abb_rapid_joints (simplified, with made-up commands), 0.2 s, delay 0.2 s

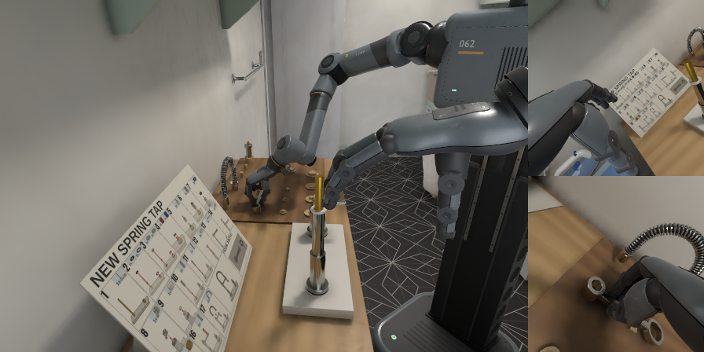R joints 24 76 -69 96 14 -49 110, 523 -460 30, 3 -3 -100, 76 -65 4, 6, tips 16 36 123, 24 57 125, 6 58 124, -13 40 59. L joints 58 50 -28 77 91 -67 -29, 717 188 387, 15 -21 -97, -55 79 -26, 96, tips 17 13 122, 29 -106 123, 6 -107 125, -18 -107 121. Torso joints 777. Base. Camera 983 374 570, -46 -78 -42, -85 53 -6
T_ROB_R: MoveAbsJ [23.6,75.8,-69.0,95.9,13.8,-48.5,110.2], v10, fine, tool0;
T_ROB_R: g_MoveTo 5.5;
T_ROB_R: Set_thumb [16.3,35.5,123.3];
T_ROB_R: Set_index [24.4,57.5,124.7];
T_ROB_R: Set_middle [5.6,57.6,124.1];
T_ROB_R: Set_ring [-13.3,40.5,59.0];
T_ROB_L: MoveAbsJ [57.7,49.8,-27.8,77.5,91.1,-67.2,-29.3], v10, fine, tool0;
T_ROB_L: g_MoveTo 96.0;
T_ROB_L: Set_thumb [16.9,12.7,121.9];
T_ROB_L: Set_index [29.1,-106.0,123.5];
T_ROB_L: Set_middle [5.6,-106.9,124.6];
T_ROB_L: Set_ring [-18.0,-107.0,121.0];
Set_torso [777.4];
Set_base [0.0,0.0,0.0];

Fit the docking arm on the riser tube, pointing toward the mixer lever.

T_ROB_R: MoveAbsJ [23.9,77.8,-68.2,98.6,15.2,-49.7,109.4], v80, fine, tool0;
T_ROB_R: g_MoveTo 0.0;
T_ROB_R: Set_thumb [21.8,70.4,105.6];
T_ROB_R: Set_index [22.4,37.5,115.8];
T_ROB_R: Set_middle [5.6,42.0,115.4];
T_ROB_R: Set_ring [-13.3,41.9,56.6];
T_ROB_L: MoveAbsJ [57.6,49.9,-27.7,77.6,91.1,-67.2,-29.2], v10, fine, tool0;
